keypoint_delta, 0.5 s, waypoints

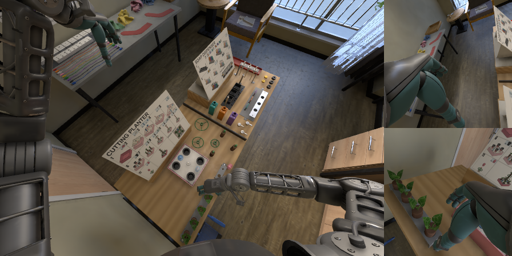R 92 762 -40, -3 96 -29, -100 0 9, 84, tips 15 -3 125, 24 96 126, 6 96 125, -10 40 66. L -270 294 421, 0 100 0, -1 0 -100, 96, tips 15 12 123, 21 -106 124, 4 -106 125, -13 -107 122. Base. Head -10 66. Camera 894, 0 91 41, 100 0 0

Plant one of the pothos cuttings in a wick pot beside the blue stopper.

R499543485485501501517501498t500508500i500493500m500490500r500501499 L500500500 B500500500 E501500
